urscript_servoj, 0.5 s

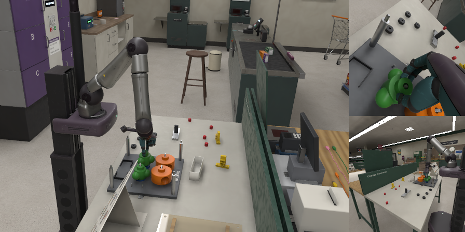R joints 8 44 -21 122 -120 -58 9, 339 -35 102, 0 1 -100, -5 100 1, 26, tips 16 24 124, 24 65 125, 7 66 125, -10 43 56, -22 41 51. Torso joints 828. Base. Camera 647 -1486 964, -10 91 -40, 99 13 4
servoj([0.1351, 0.7710, -0.3687, 2.1261, -2.1022, -1.0058, 0.1637])
rq_move(186)
set_thumb([0.016, 0.024, 0.124])
set_index([0.024, 0.065, 0.125])
set_middle([0.007, 0.066, 0.125])
set_ring([-0.010, 0.043, 0.056])
set_little([-0.022, 0.041, 0.051])
set_torso([0.828])
set_base([0.000, 0.000, 0.0000])

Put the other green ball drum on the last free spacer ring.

servoj([0.1475, 0.8144, -0.3512, 2.1160, -2.0717, -0.9853, 0.1284])
rq_move(225)
set_thumb([0.018, 0.051, 0.115])
set_index([0.022, 0.054, 0.121])
set_middle([0.006, 0.052, 0.120])
set_little([-0.021, 0.041, 0.052])
